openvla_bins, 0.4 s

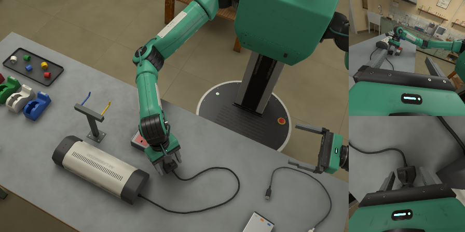R -17 178 1205, 24 68 69, -83 52 -22, 70. L 365 83 1007, -94 -26 21, 32 -85 41, 110. Camera 1141, 4 -54 -84

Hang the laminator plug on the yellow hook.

128 128 128 128 128 128 70 128 128 128 128 128 128 255
